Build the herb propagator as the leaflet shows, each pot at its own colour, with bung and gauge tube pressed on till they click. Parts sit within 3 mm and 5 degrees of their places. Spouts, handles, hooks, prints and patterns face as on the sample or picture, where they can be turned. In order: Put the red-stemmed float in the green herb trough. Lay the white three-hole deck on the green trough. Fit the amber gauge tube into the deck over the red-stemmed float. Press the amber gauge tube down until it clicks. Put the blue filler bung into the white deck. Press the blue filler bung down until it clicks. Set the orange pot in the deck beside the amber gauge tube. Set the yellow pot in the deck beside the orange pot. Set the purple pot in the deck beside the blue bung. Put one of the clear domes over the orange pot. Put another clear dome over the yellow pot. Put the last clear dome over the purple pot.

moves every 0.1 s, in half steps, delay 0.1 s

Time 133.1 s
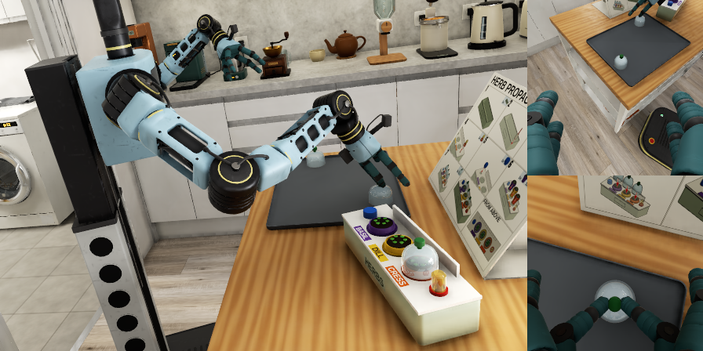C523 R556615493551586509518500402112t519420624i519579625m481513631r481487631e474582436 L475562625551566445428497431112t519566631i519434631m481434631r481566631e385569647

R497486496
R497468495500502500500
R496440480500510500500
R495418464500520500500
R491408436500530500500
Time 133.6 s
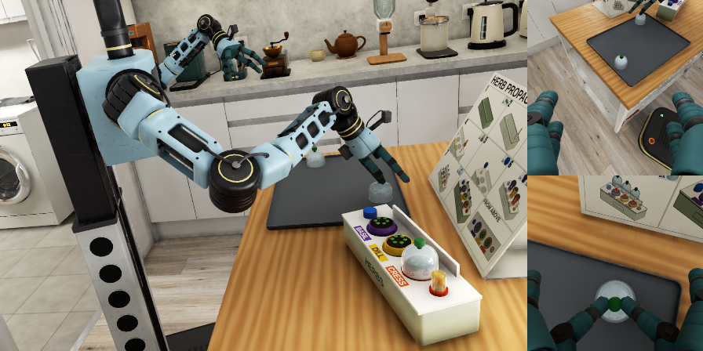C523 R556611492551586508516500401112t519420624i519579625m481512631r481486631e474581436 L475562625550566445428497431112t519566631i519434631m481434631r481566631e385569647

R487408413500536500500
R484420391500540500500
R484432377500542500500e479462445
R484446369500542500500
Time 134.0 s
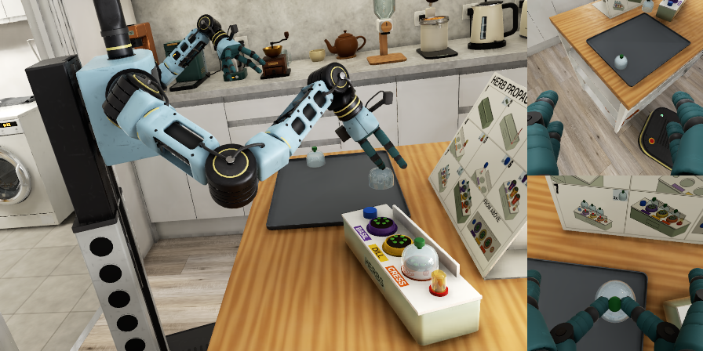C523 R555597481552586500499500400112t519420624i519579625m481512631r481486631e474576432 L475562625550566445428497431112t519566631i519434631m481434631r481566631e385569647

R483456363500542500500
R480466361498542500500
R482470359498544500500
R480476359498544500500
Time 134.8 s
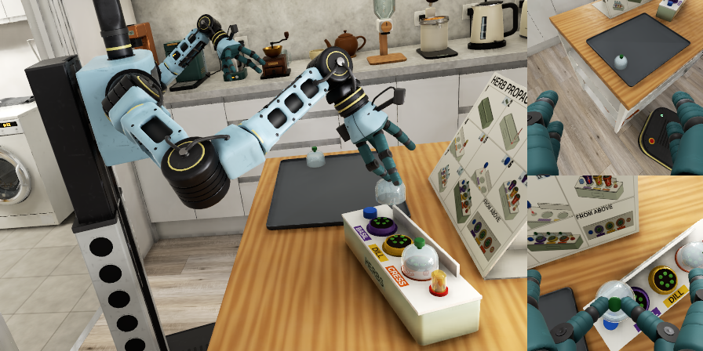C523 R550587438546586478455501411112t519420624i519579625m481512631r481486631e462565414 L475562625550566445428497431112t519566631i519434631m481434631r481566631e385569648

R484518379498534500500
R486530411500524500500
R491534443
R495526473
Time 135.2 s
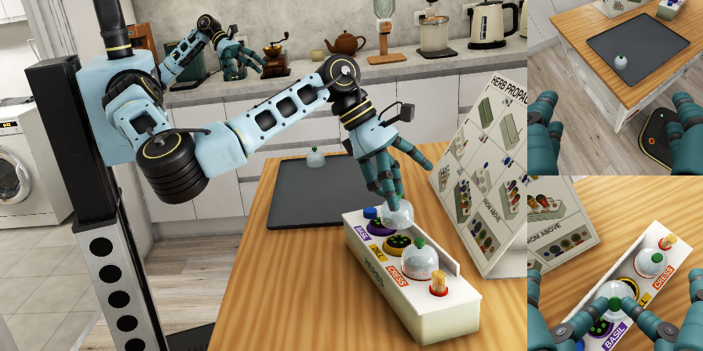C523 R547589418541586469439501421112t519420624i519579625m481512631r481486631e455559409 L475562624550566445428497431112t519566631i519434631m481434631r481566631e385569648

R496514489
hold
hold
hold
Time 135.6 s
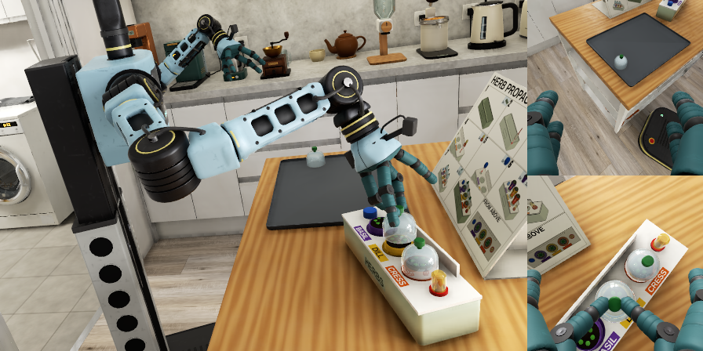C523 R547592415540586468437501422112t519420624i519579625m481512631r481486631e453558408 L475562624550566445428497431112t519566631i519434631m481434631r481566631e385569648

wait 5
R496508503
R496516503
R496524503
R496526503
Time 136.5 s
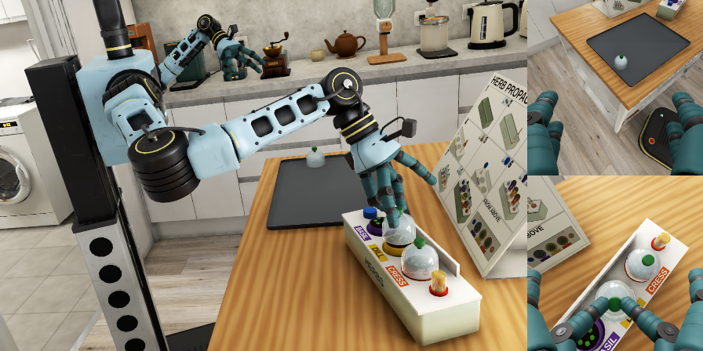C523 R547593415540586468437500422112t519420624i519579625m481512631r481486631e453558408 L475562624550566445428497431112t519566631i519434631m481434631r481566631e385569648

R496524503
R496520501
R498514500
hold
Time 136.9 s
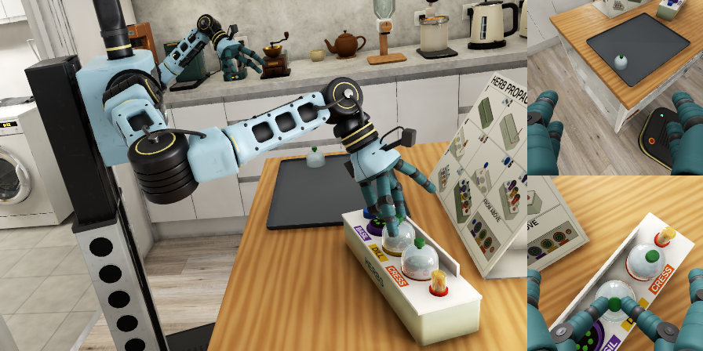C523 R547597416540586468437500422112t519420624i519579625m481512631r481486631e453558408 L475562624550566445428497431112t519566631i519434631m481434631r481566631e385569648

R498502500
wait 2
Rm500500499r500501499
Rm500513499r500486499
Rm500511498r500488498
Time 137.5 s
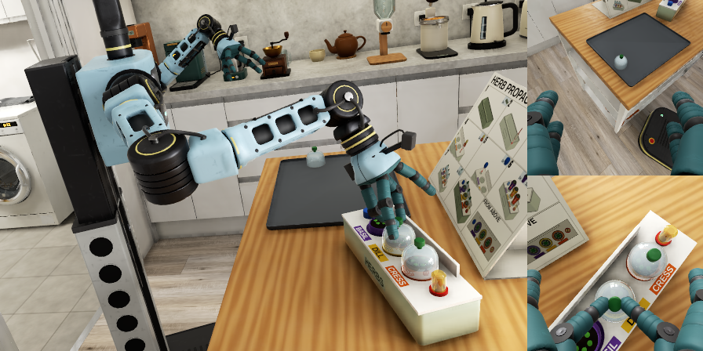C523 R547598416540586468437501422112t519420624i519579625m481513631r481486631e453559408 L475562624550566445428497431112t519566631i519434631m481434631r481566631e385569648

Rm500510497r500488498
Rm500507500r500494500
Rm500503502r500499501
Rm500500503r500502502
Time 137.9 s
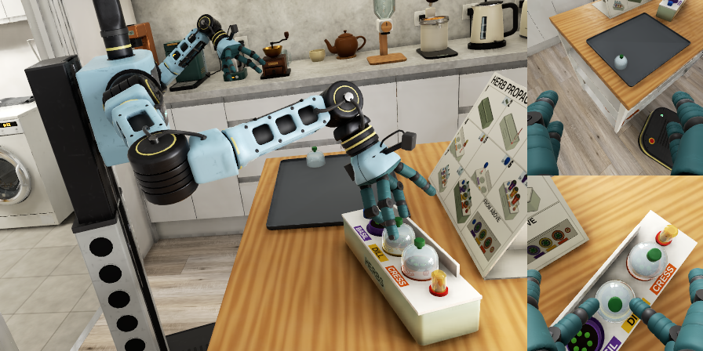C523 R547598416540586468437500422112t519420624i519579625m481524628r481474629e453559408 L475562624550566445428497431112t519566631i519434631m481434631r481566631e385569648

hold
hold
Rm500499500
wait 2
R496484503500498500500
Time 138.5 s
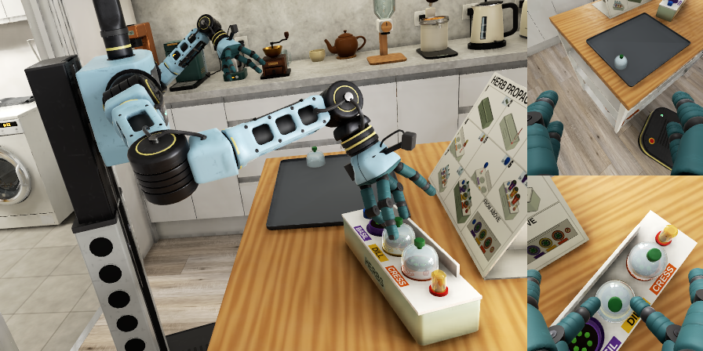C523 R547598416540586468437500422112t519420624i519579625m481524631r481476631e453559408 L475562624550566445428497431112t519566631i519434631m481434631r481566631e385569648

R495472513500494500500
R490462543500486500500
R485462576500476500500
R479476608498468500500
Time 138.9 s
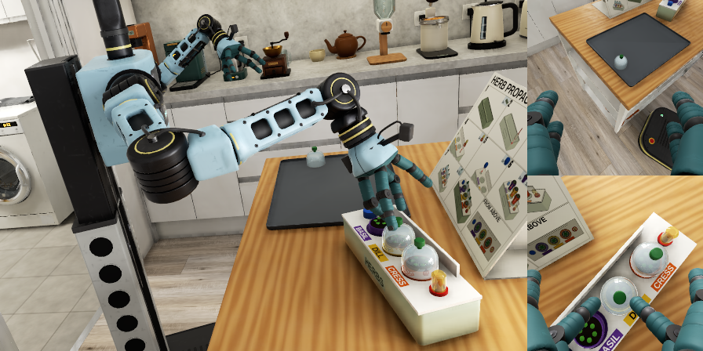C523 R546594419541586470441500420112t519420624i519579625m481524631r481476631e453558408 L475562624550566445428497431112t519566631i519434631m481434631r481566631e385569648

R475492629500462500500
R473504642500460500500
R472510646500458500500e525540524
R473512650500458500500e533544530
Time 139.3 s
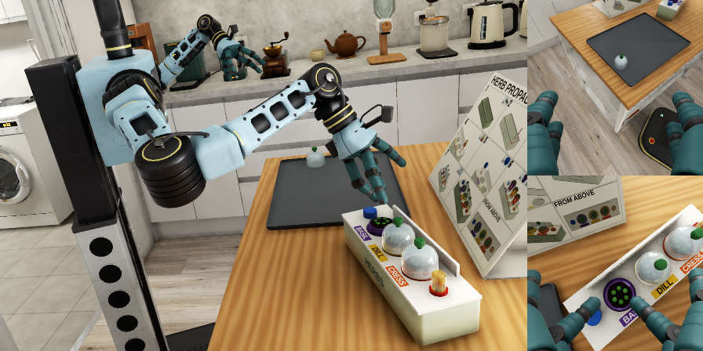C523 R543593439547586478457500410112t519420624i519579625m481524631r481476631e454561409 L475562625550566445428497431112t519566631i519434631m481434631r481566631e385569648

R473514650502456500500e536548538
R473514650502456500500e540552545
R472514648502456500500e543552553
R474514648502456500500e544552558
